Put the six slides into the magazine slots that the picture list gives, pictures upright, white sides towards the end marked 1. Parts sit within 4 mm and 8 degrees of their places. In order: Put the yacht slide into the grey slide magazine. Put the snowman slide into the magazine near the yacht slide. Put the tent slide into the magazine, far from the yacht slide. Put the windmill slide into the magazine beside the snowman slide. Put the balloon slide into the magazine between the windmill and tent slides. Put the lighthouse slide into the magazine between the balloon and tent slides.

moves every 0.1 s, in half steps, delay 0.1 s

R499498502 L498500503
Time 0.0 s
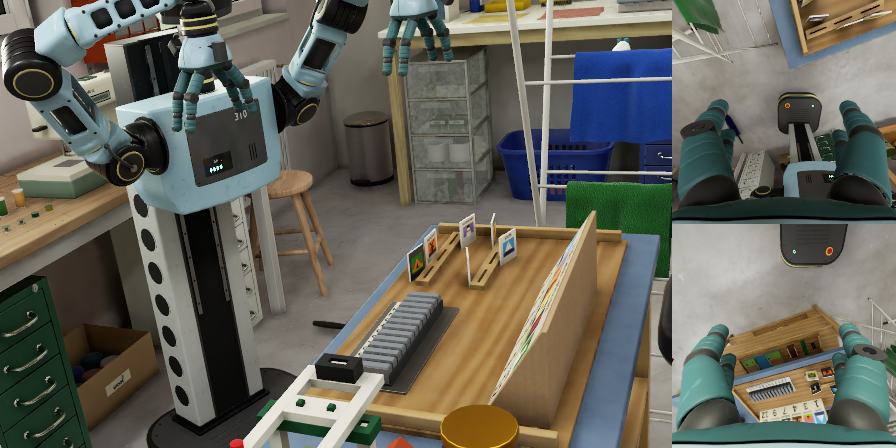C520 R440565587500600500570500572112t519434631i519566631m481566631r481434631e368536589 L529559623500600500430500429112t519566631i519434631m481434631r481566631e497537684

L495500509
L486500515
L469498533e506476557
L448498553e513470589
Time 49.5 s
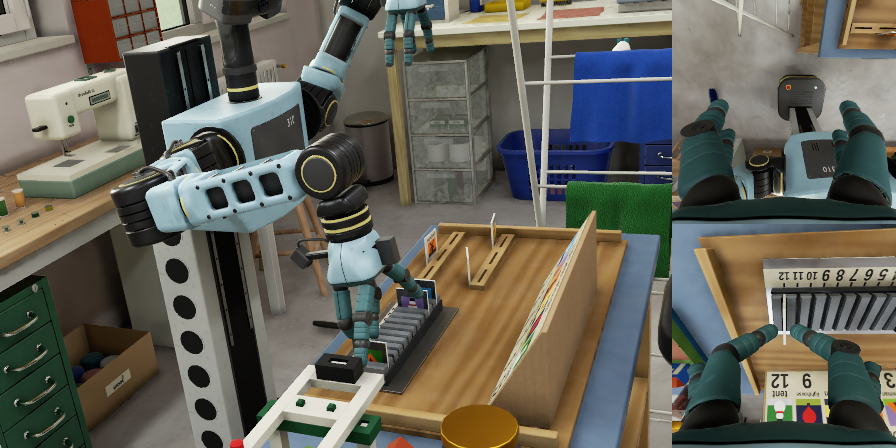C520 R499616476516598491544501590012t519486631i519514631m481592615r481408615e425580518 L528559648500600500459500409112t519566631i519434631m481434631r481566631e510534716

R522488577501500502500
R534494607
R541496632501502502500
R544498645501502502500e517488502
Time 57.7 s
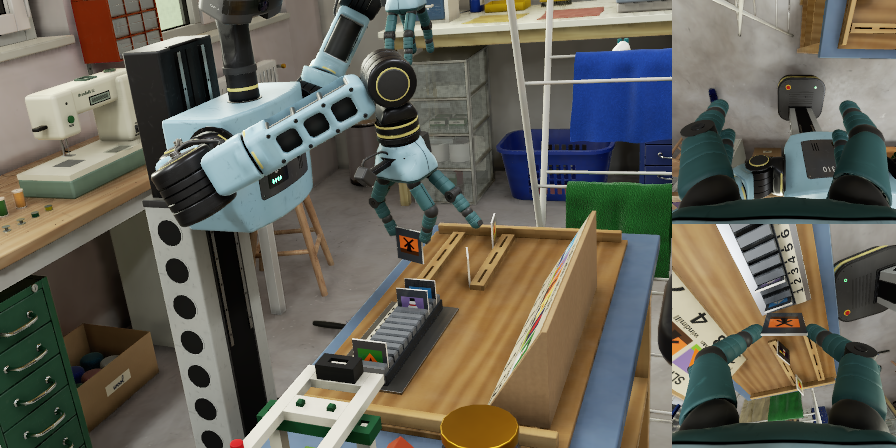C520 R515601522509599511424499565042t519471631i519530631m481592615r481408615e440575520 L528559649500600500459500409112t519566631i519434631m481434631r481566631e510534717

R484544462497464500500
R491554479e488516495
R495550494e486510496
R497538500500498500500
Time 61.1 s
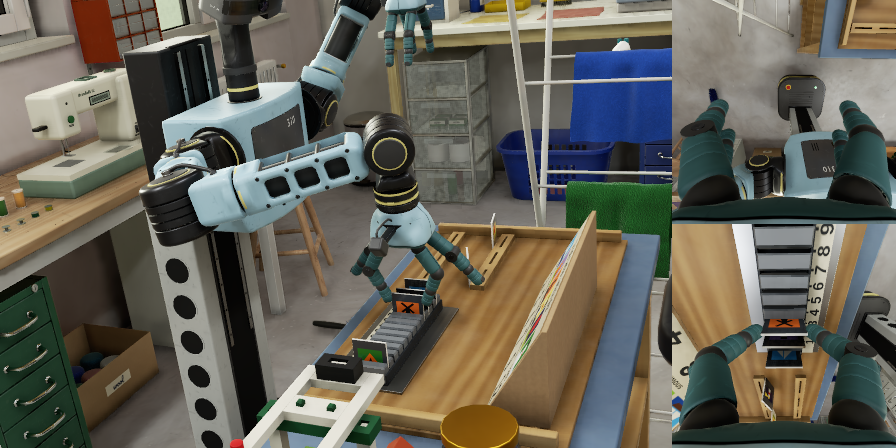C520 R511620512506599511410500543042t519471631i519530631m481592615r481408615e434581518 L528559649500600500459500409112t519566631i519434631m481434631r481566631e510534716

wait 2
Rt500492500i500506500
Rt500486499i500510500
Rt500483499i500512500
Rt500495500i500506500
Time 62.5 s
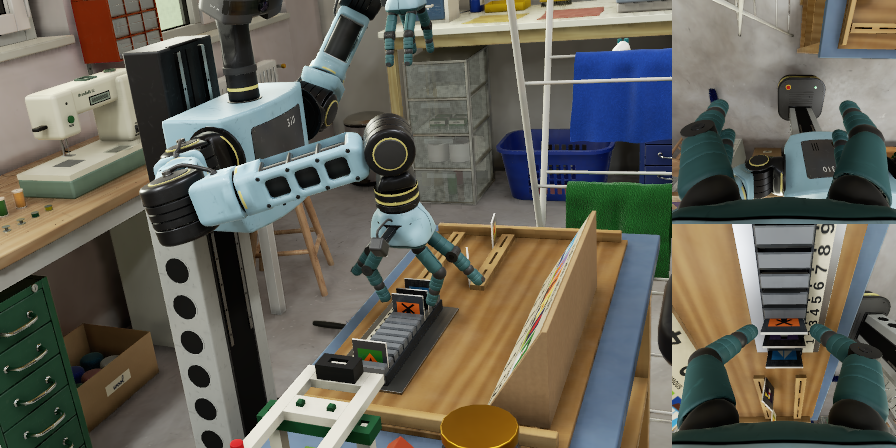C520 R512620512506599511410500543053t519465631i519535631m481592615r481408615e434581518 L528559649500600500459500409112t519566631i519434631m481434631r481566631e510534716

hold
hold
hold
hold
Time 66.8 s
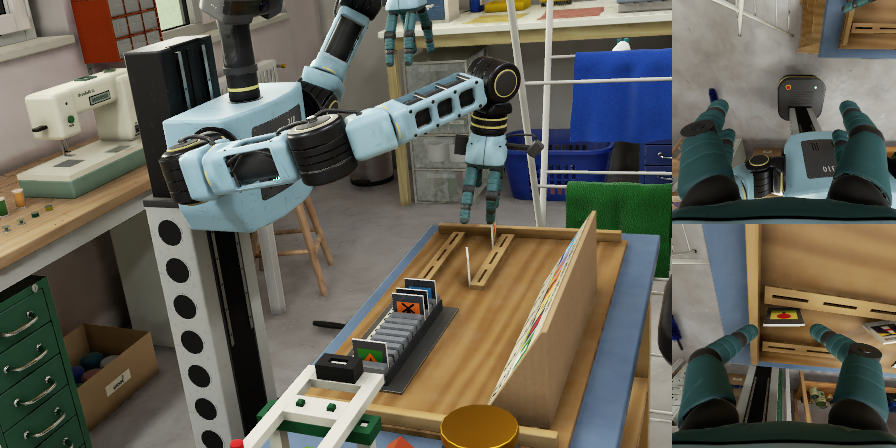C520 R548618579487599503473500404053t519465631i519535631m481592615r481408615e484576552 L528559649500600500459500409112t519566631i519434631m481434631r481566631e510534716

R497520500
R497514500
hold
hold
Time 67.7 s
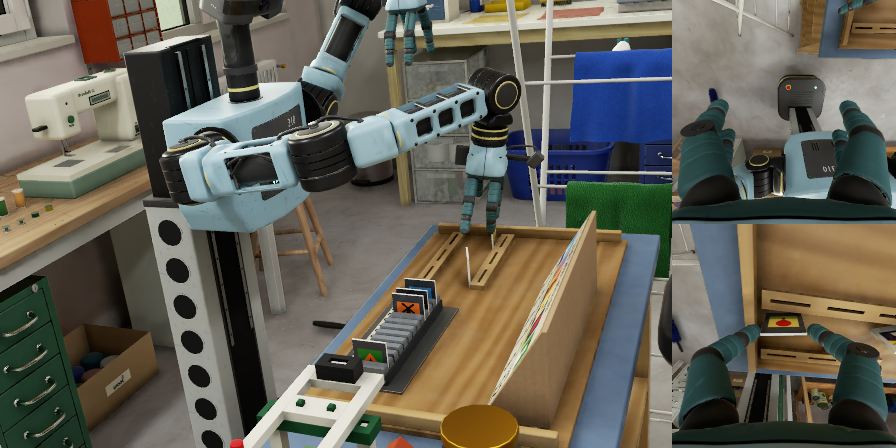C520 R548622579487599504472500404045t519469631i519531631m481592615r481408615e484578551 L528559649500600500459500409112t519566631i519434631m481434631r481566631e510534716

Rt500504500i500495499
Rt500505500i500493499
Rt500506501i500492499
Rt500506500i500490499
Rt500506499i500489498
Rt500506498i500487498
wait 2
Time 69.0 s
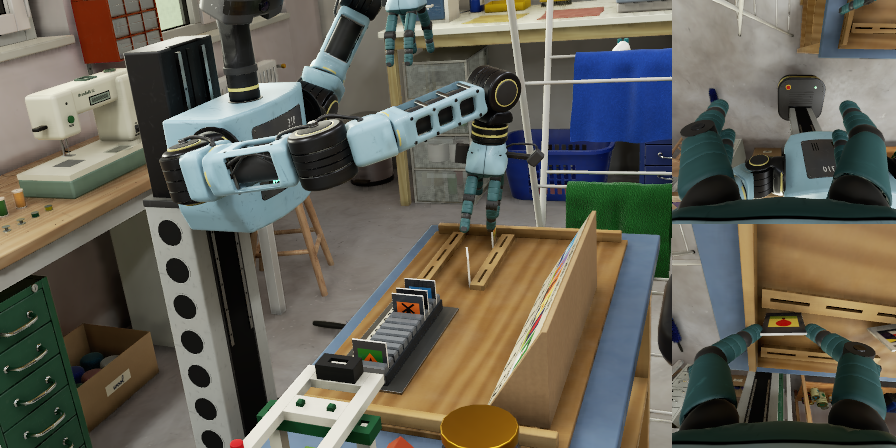C520 R548620579487599504472500404042t519471631i519529632m481592615r481408615e484578551 L528559649500600500459500409112t519566631i519434631m481434631r481566631e510534716

R478418467500522500500e477440488
R464416444500538500500e459436469
R449426420500554500500
R439442400500566500500e428464432
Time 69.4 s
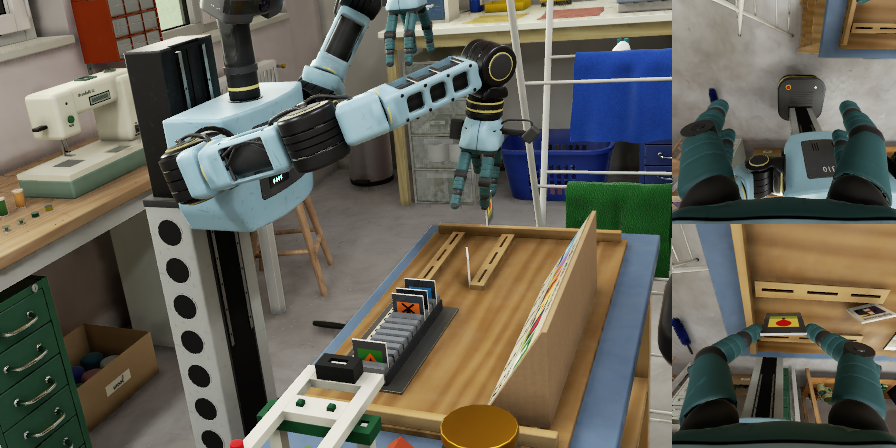C520 R545608574487599505462500408042t519471631i519529632m481592615r481408615e480569549 L528559649500600500459500409112t519566631i519434631m481434631r481566631e510534717

R432464390500574500500e418474425
R430484384501576502500e413486426
R430496384501578502500
R432500383501578502500
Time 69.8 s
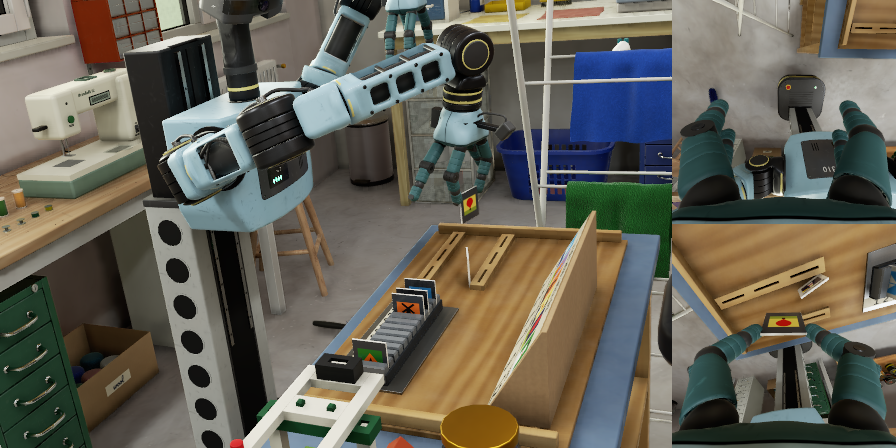C520 R535600557491599510428500431042t519471631i519529632m481592615r481408615e467564537 L528559649500600500459500409112t519566631i519434631m481434631r481566631e510534717

R433498381498578501500
R435500380498576501500
R435500380498576501500
R436502379498576501500
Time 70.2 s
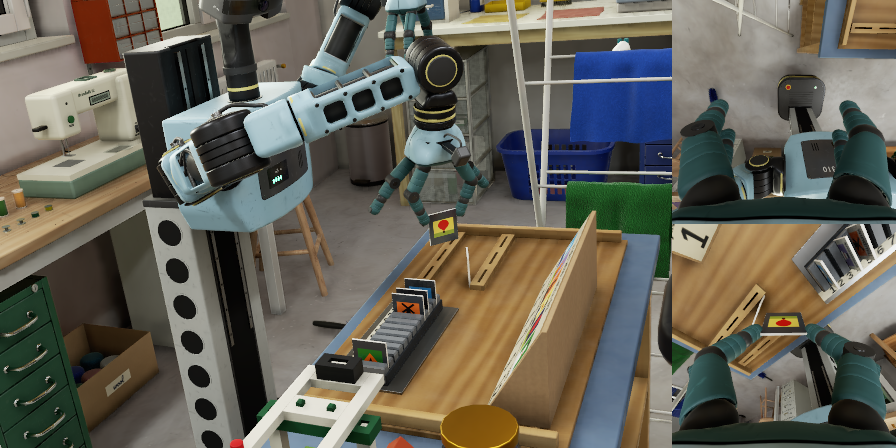C520 R523600536496599513404500470042t519471631i519529632m481592615r481408615e452565526 L528559649500600500459500409112t519566631i519434631m481434631r481566631e510534717

R435514377498576501500
R436528379498576501500e438520478
R442544392498568501500e444522482
R453552409498556501500
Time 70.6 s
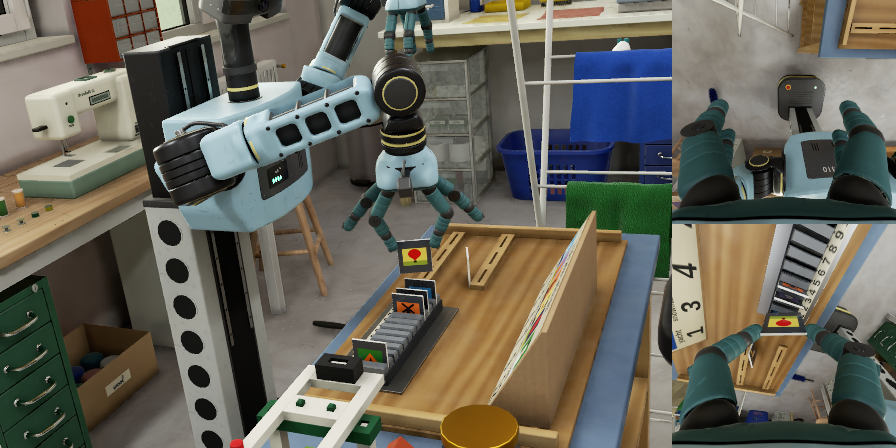C520 R513602515502599514401500516042t519471631i519529632m481592615r481408615e439569521 L528559649500600500459500409112t519566631i519434631m481434631r481566631e510534717

R466550437498538501500
R479540463498524501500
R490522485
hold
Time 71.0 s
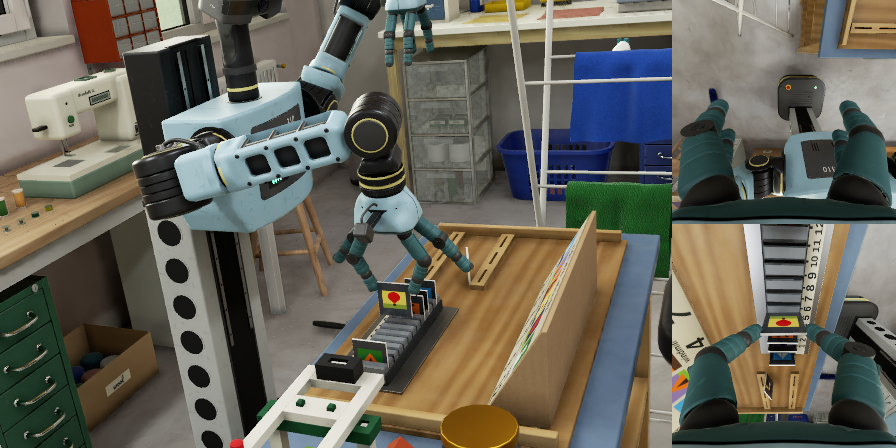C520 R506611502505599513409499542042t519471631i519529632m481592615r481408615e433573519 L528559648500600500459500409112t519566631i519434631m481434631r481566631e510534716

hold
hold
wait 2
R501498504
hold
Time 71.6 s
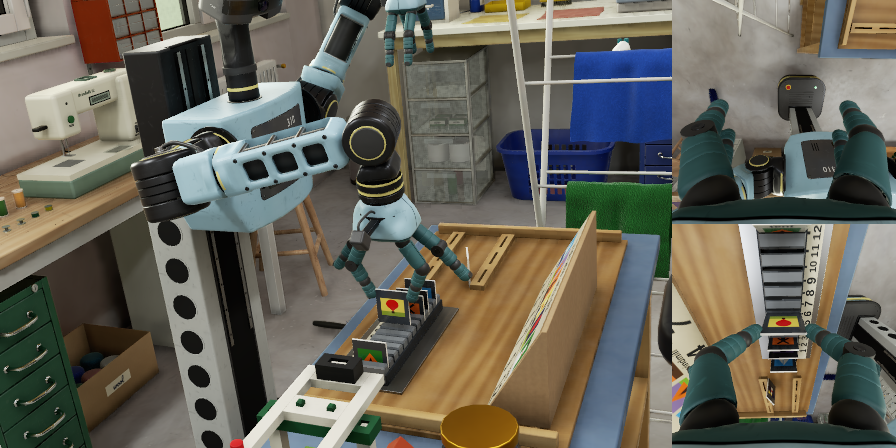C520 R506612501505599513410499543042t519471631i519529632m481592615r481408615e432573519 L528559649500600500459500409112t519566631i519434631m481434631r481566631e510534716

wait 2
R498498504
hold
R500498503
hold
R498502501
R497504500
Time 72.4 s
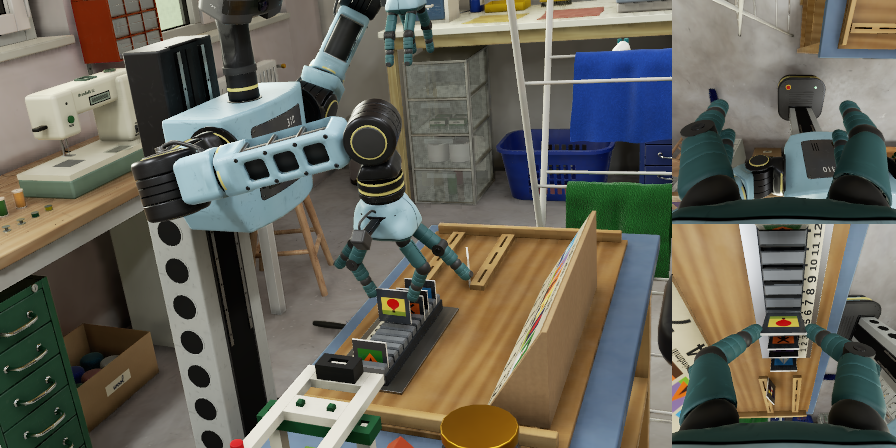C520 R506612502505599513410499543042t519471631i519529632m481592615r481408615e433573519 L528559649500600500459500409112t519566631i519434631m481434631r481566631e510534716

R497508500
R497510500
R498512501497500500500
R498512501
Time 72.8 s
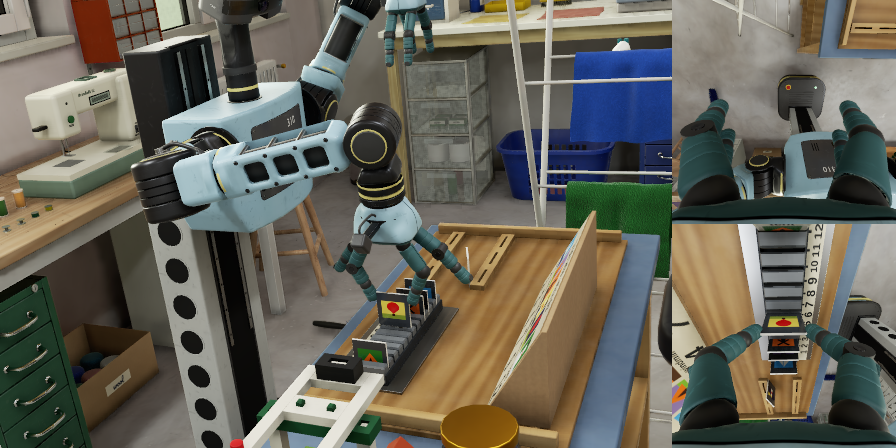C520 R506614501505599513410499543042t519471631i519529632m481592615r481408615e432574519 L528559649500600500459500409112t519566631i519434631m481434631r481566631e510534716

R498512501
R498512501500500500500
R500512503
R500514503
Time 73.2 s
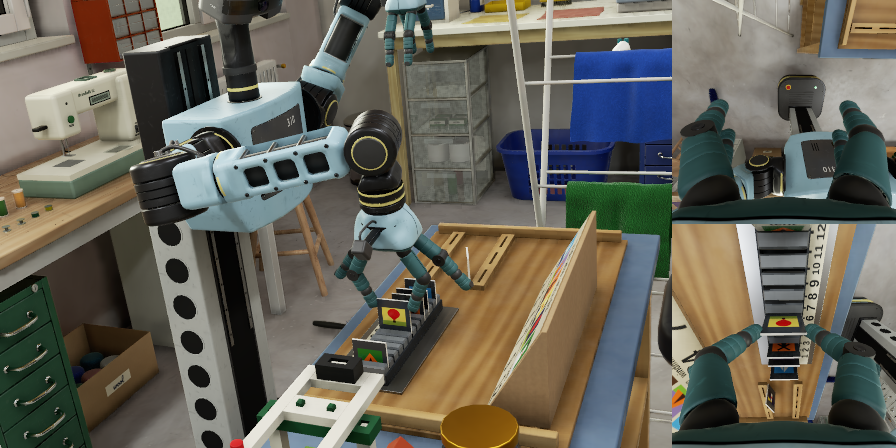C520 R506616501505599512410499543042t519471631i519529632m481592615r481408615e432575519 L528559649500600500459500409112t519566631i519434631m481434631r481566631e510534716

R498514504
R497512503
R498510501
R498508501
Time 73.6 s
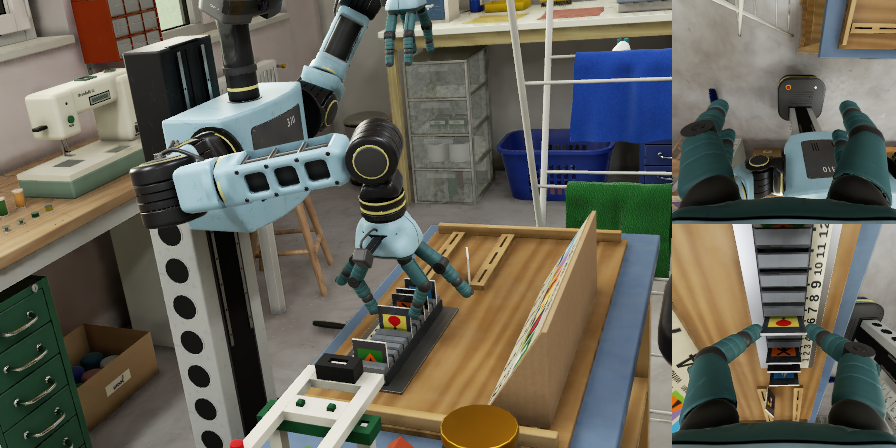C520 R506619501505599512410499543042t519471631i519529632m481592615r481408615e431575518 L528559649500600500459500409112t519566631i519434631m481434631r481566631e510534716

R500504503
hold
hold
hold
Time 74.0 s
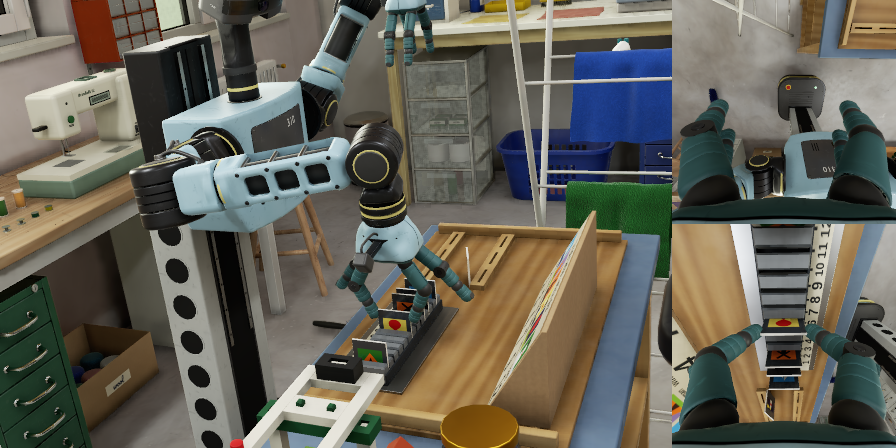C520 R506620501505599512410499543042t519471631i519529632m481592615r481408615e431576518 L528559649500600500459500409112t519566631i519434631m481434631r481566631e510534716

Rt500491500i500507500
Rt500486499i500511500
Rt500483498i500512500
Rt500496500i500505500
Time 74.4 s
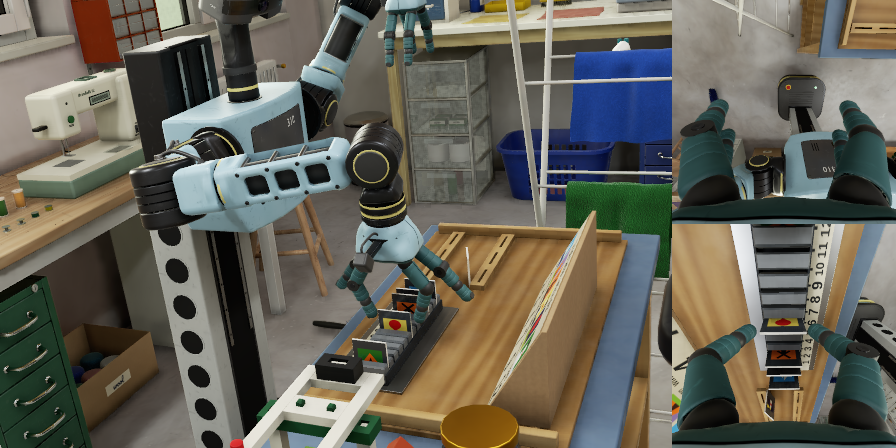C520 R506620501505599512410499543058t519461631i519535632m481592615r481408615e431576518 L528559649500600500459500409112t519566631i519434631m481434631r481566631e510534716

Rt500506500i500498499
Rt500509501
Rt500506500i500496500
Rt500503500
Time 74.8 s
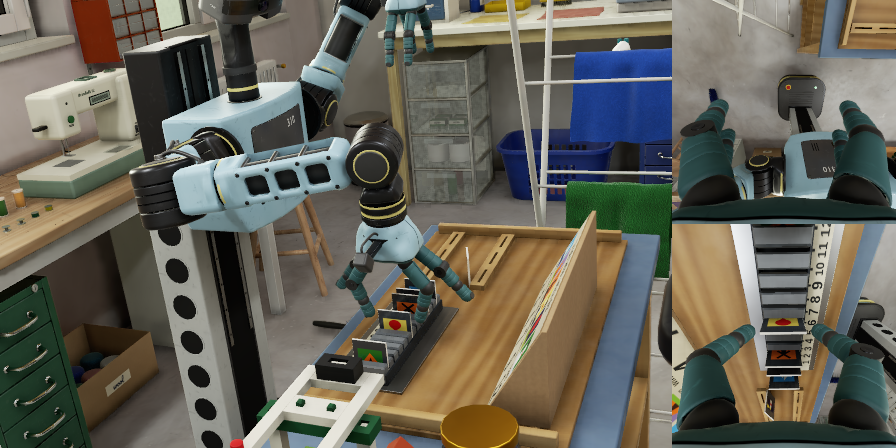C520 R506620501505599512410499543056t519464631i519536631m481592615r481408615e431576518 L528559649500600500459500409112t519566631i519434631m481434631r481566631e510534716

hold
hold
hold
hold
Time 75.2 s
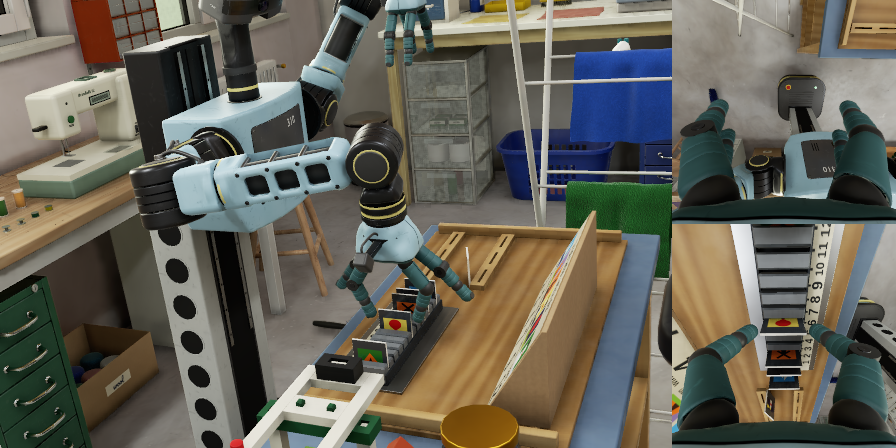C520 R506620501505599512410499543053t519465631i519534631m481592615r481408615e431576518 L528559649500600500459500409112t519566631i519434631m481434631r481566631e510534716

hold
hold
hold
hold
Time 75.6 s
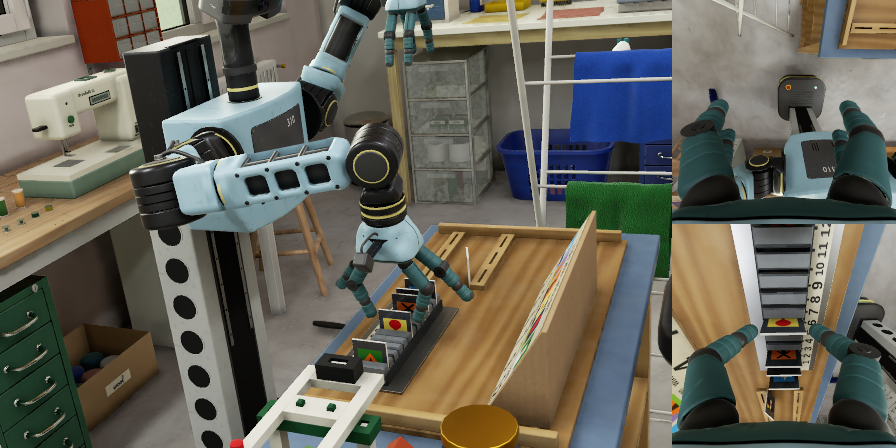C520 R506620501505599512410499543053t519465631i519534631m481592615r481408615e431576518 L528559649500600500459500409112t519566631i519434631m481434631r481566631e510534716

hold
hold
R502490506500504500500
R509478514500510500500
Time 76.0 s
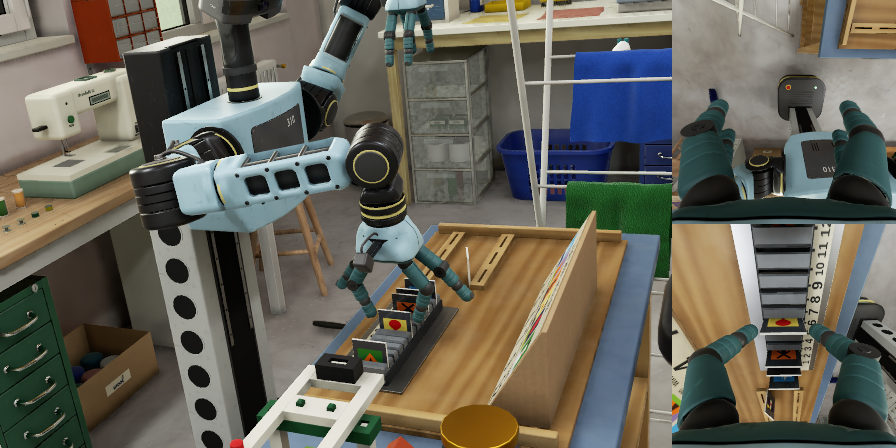C520 R506620501505599512410499543053t519465631i519534631m481592615r481408615e431576518 L528559649500600500459500409112t519566631i519434631m481434631r481566631e510534716

R526464535500526500500
R543456558500544500500
R563460583500564500500
R577470600502578499500e547470516
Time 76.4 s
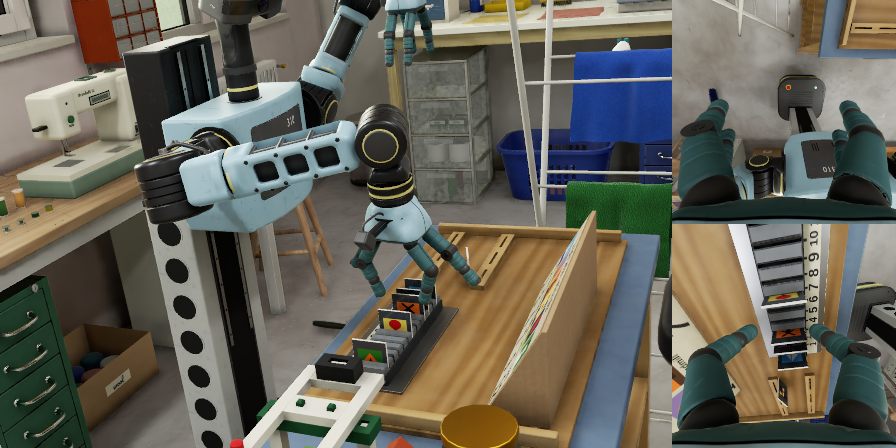C520 R511614507507599511419499558053t519465631i519534631m481592615r481408615e434574519 L528559648500600500459500409112t519566631i519434631m481434631r481566631e510534716

R585484609500586497500e555468519
R586492611500590497500
R586498611500592497500
R583502607500590497500
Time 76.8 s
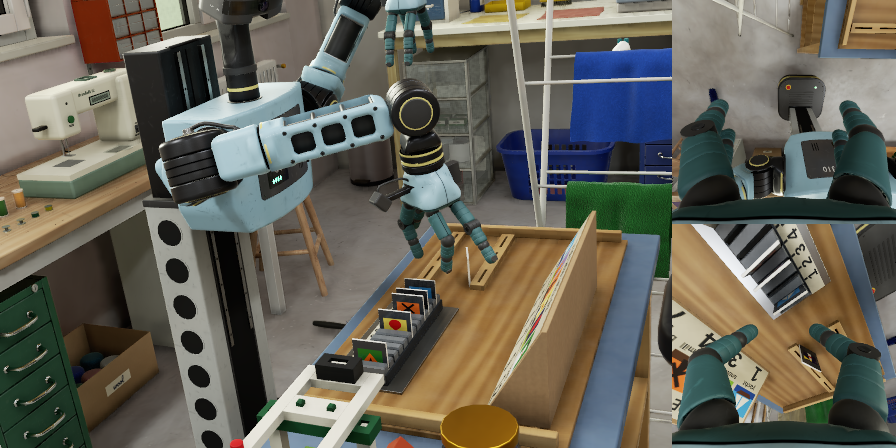C520 R526611525511599506457500590053t519465631i519534631m481592615r481408615e442569522 L528559649500600500459500409112t519566631i519434631m481434631r481566631e510534716

R573508598500580497500
R560516583500568497500
R539520556502548499500
R522518533502528499500
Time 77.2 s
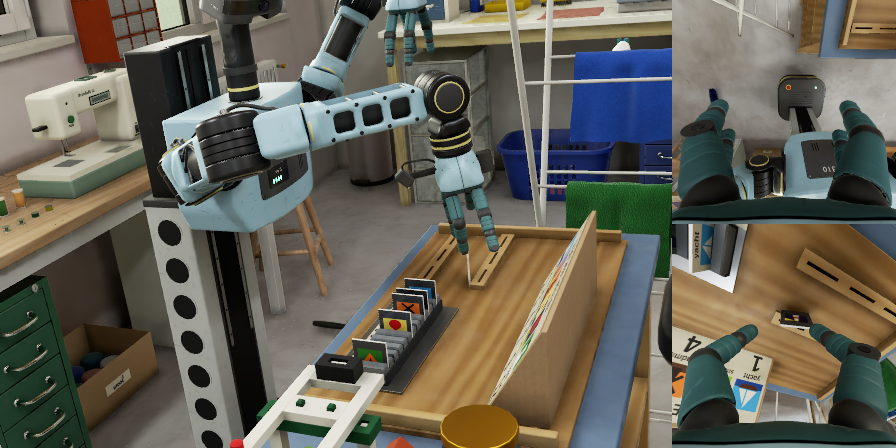C520 R538613541513599499502501600053t519465631i519534631m481592615r481408615e454565528 L528559649500600500459500409112t519566631i519434631m481434631r481566631e510534716

R509512514
R502506506500504497500
hold
hold
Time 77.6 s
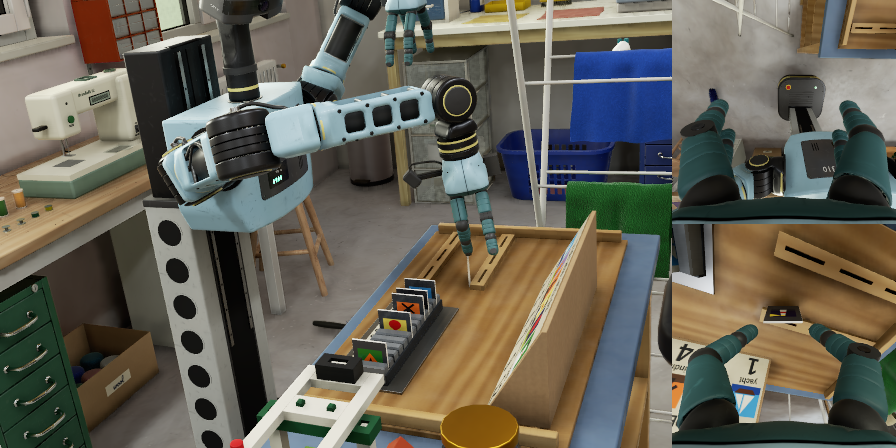C520 R540615543514599499510500599053t519465631i519534631m481592615r481408615e458565530 L528559649500600500459500409112t519566631i519434631m481434631r481566631e510534716

R498498501500500500500
hold
hold
hold
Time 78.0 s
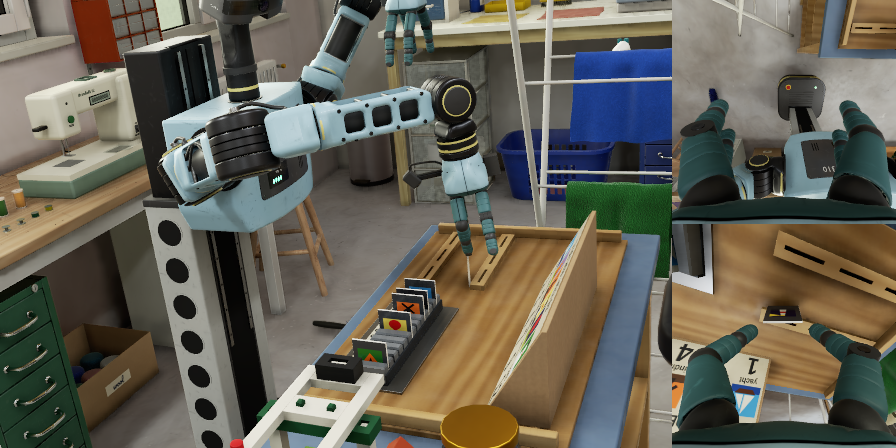C520 R540615544514599499511500599053t519465631i519534631m481592615r481408615e458565530 L528559649500600500459500409112t519566631i519434631m481434631r481566631e510534716

hold
hold
hold
hold
